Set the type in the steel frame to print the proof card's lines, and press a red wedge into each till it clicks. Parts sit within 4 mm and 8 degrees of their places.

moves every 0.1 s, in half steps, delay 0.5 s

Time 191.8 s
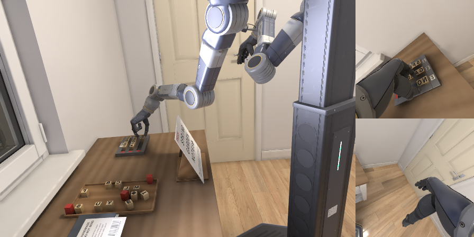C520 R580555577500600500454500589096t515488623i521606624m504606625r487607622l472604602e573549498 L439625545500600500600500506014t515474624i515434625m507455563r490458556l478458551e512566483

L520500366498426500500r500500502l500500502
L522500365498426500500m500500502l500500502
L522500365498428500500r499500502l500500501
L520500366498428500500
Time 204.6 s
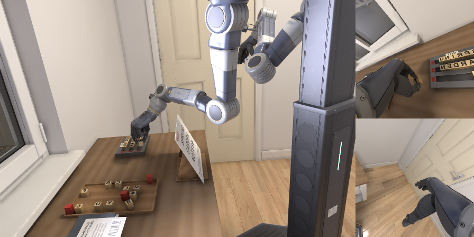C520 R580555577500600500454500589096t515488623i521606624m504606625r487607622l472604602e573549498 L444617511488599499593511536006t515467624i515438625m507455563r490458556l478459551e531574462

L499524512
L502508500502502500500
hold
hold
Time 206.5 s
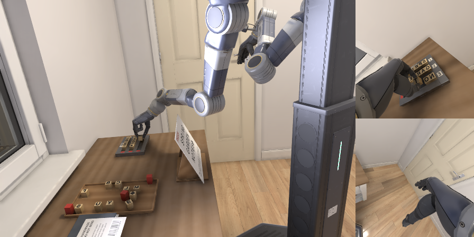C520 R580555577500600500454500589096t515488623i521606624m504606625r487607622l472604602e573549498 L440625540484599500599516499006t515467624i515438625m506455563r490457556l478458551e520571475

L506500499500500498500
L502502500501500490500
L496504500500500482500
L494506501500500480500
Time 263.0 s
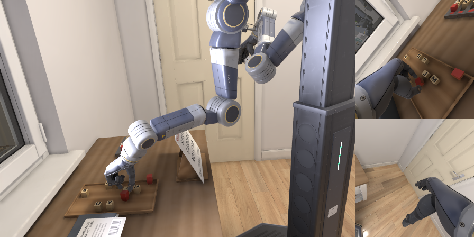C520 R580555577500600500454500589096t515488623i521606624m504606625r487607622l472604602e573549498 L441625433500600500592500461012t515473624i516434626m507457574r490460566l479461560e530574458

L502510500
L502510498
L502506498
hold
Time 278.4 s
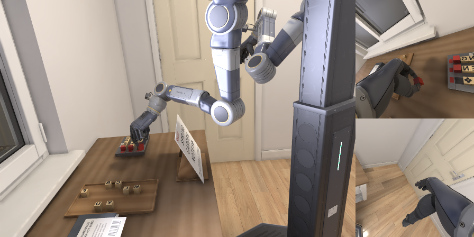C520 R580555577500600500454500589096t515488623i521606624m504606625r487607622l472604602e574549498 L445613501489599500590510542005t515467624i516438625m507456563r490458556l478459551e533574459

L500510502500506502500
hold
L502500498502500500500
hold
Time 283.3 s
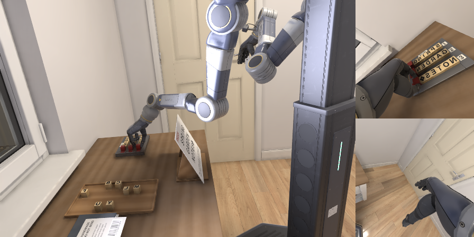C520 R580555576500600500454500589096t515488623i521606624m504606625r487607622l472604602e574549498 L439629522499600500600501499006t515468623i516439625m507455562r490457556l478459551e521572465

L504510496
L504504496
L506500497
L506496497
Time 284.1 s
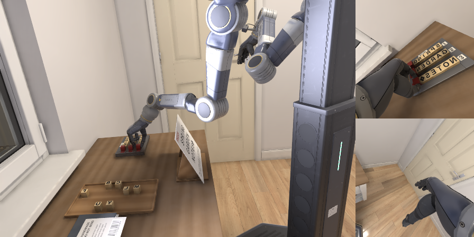C520 R580555577500600500454500589096t515488623i521606624m504606625r487607622l472604602e573549498 L439629522499600500600501499006t515468623i516439625m507455562r490457556l478459551e521573465

Lt501487497i501513496
Lt500496499i500504499
Lt500501500i500499500
Lt500502500i501498500
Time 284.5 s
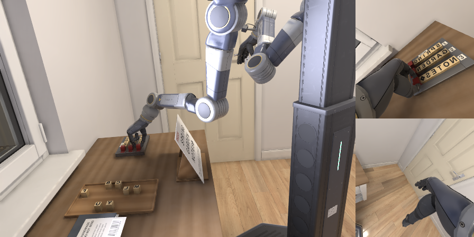C520 R580555577500600500454500589096t515488623i521606624m504606625r487607622l472604602e573549498 L439628521499600500600501499006t515468623i516439625m507455562r490457556l478459551e522573465

Lt500503500i500498500
Li500499500
hold
hold
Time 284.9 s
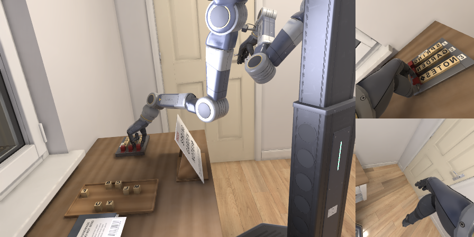C520 R580555577500600500454500589096t515488623i521606624m504606625r487607622l472604602e573549498 L439628521499600500600501499008t515469624i516437625m507455562r490457556l478459551e522573465

L500496500
L500482500
L502468500
L504476498t500501500i500499500m500501504r500500503l500500502
Li499498500m500501506r500501504l500501503
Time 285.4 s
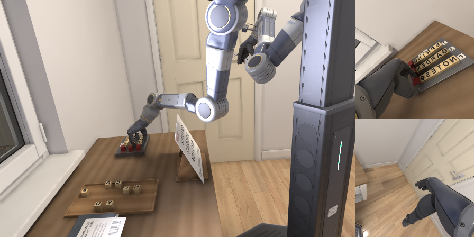C520 R580555577500600500454500589096t515488623i521606624m504606625r487607622l472604602e573549498 L439628521500600500600500499011t515472624i516436625m507455562r490457556l478459551e522573465

Lt500502500m500500506r500502507l501502506
Lm500499504l500501504
Lt501497500i500504500m500501506r500501506l500501505
L500498500500502500500
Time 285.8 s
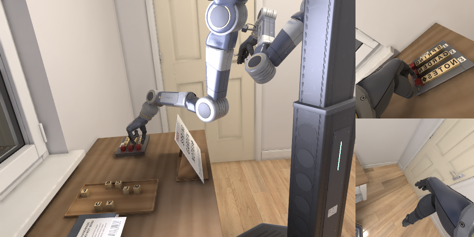C520 R580555577500600500454500589096t515488623i521606624m504606625r487607622l472604602e573549498 L439624521499600500600501499011t515472624i516435625m507455563r490457556l478459551e522573465

Li500505500r500500502
L500498500500502500500t500497501i500505500
Li501505500
Lt500497500i501505500
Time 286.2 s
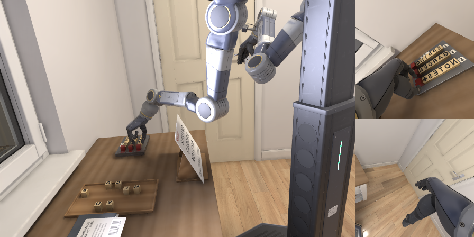C520 R580555577500600500454500589096t515488623i521606624m504606625r487607622l472604602e573549498 L439624521500600500600500499014t515473624i515433625m507455569r490459563l478460557e522573465

Lt500495500
Lt500495500i500502500
Lt500499500
Lt500495498i501507498r500500499
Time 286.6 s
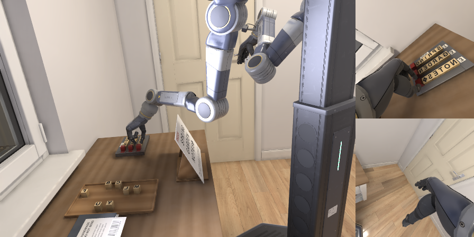C520 R580555577500600500454500589096t515488623i521606624m504606625r487607622l472604602e573549498 L439624521500600500600500498006t515469624i516440625m507457574r490460566l478461559e522573465

Lt500498500i500501500r499500500
Li500499500r499500500
Li499497501r500500501
Lr501500500
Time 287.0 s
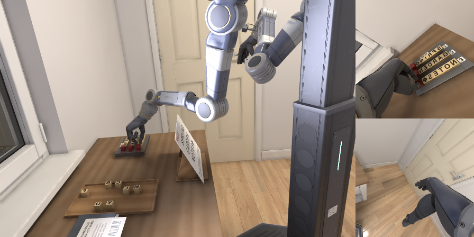C520 R580555577500600500454500589096t515488623i521606624m504606625r487607622l472604602e573549498 L439624521500600500600500498000t515464625i516444626m507457574r490460566l478461559e522573465

hold
L502500500
L502504500
L502508500
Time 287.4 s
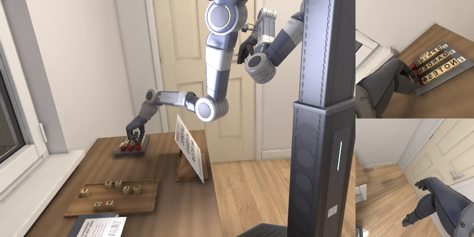C520 R580555577500600500454500589096t515488623i521606624m504606625r487607622l472604602e573549498 L439624521500600500600500498000t515462624i516445625m507457574r489460566l478461559e522573465

L502508498
L504512498
L504516498t499500500
L504520498500500498500i500499500
L504522496
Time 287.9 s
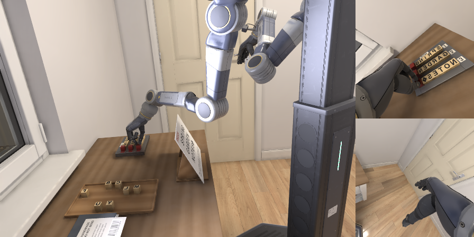C520 R580555577500600500454500589096t515488623i521606624m504606625r487607622l472604602e573549498 L438625521500600500600500498000t515462625i516444626m507457574r491460566l478461559e522573465

L504524496
hold
hold
L504520496
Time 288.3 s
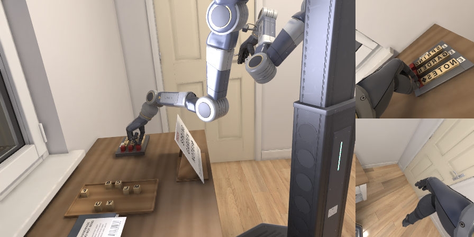C520 R580555576500600500454500589096t515488623i521606624m504606625r487607622l472604602e574549498 L438625522499600500600501498000t515462624i516445626m507457574r491460566l478461559e521573465

L504516496
L504510496
L504506496i500498501
L504500496t501500500
L504496496
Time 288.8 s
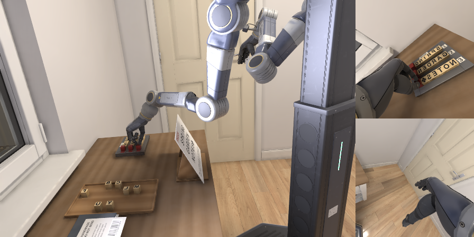C520 R580555576500600500454500589096t515488623i521606624m504606625r487607622l472604602e574549498 L438626522499600501600501498000t515462624i516445625m507457574r491460566l478461559e521572465

L504492498
L504490498
Li500501500
hold
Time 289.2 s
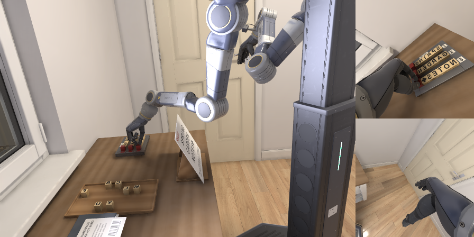C520 R580555577500600500454500589096t515488623i521606624m504606625r487607622l472604602e573549498 L438625522500600500600500498000t515462625i516445625m507457574r491460566l478461559e521573465

Li500501499
hold
L502492500
L502482500
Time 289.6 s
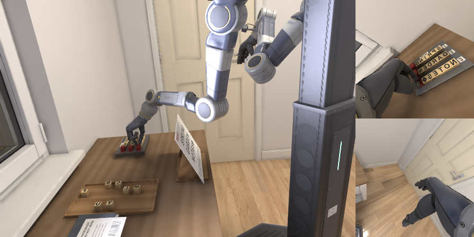C520 R580555577500600500454500589096t515488623i521606624m504606625r487607622l472604602e573549498 L439624521500600500600500498000t515462624i516443626m507457574r491460566l478461559e522573465

L504466500
L510448499
L512450499
L508474499
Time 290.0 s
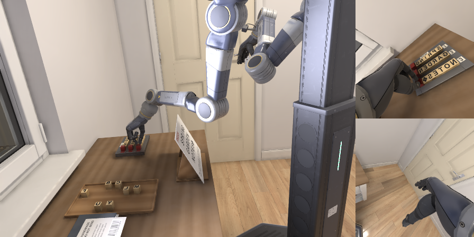C520 R580555577500600500454500589096t515488623i521606624m504606625r487607622l472604602e573549498 L439624521500600500600500498000t515462624i516444625m507457574r491460566l478461559e522573465

hold
hold
L509480489t499504500i499496500
L518460476t500513500i499488500
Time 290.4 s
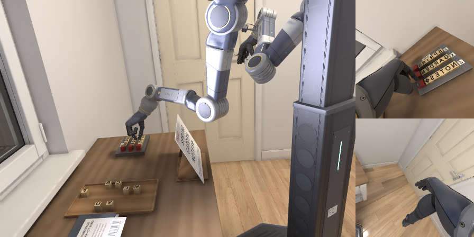C520 R580555577500600500454500589096t515488623i521606624m504606625r487607622l472604602e573549498 L440616521500600500600500498000t515462624i516444625m507457574r491460566l478461559e522573465

L525440462t500520500i499480500
L532428455t500525500i499475500
L529434461t500522500i500478500
L521452470i500487500
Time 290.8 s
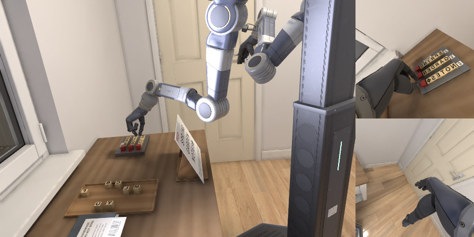C520 R580555577500600500454500589096t515488623i521606624m504606625r487607622l472604602e573549498 L440614521500600500600500498000t515462624i516444625m507457574r491460566l478461559e522573465

L511476485
L504492496
hold
hold
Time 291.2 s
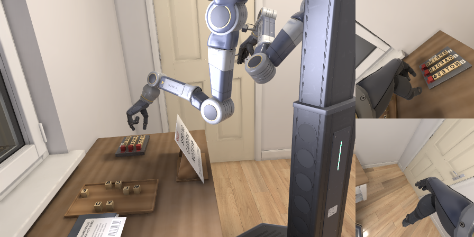C520 R580555576500600500454500589096t515488623i521606624m504606625r487607622l472604602e573549498 L445602514500600500600500498026t515482625i515424625m507457574r491460566l478461559e527574462

hold
hold
hold
hold
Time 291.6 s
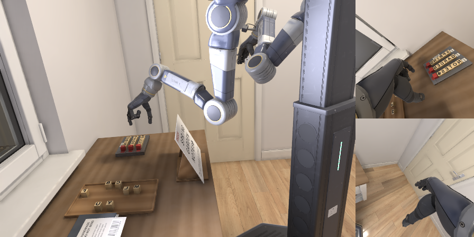C520 R580555577500600500454500589096t515488623i521606624m504606625r487607622l472604602e573549498 L447596510500600500600500498047t515496625i515411625m507457574r491460566l478461559e528574461

hold
hold
hold
hold
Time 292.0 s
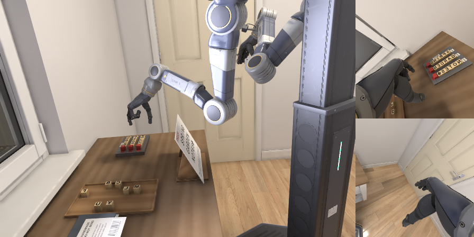C520 R580555577500600500454500589096t515488623i521606624m504606625r487607622l472604602e573549498 L447596510500600500600500498047t515496625i515411625m507457574r491460566l478461559e528574461

hold
hold
hold
hold
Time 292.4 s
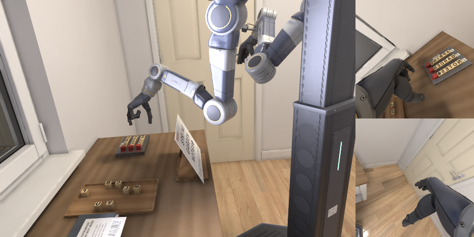C520 R580555577500600500454500589096t515488623i521606624m504606625r487607622l472604602e573549498 L447596510500600500600500498047t515496625i515411625m507457574r491460566l478461559e528574461

done
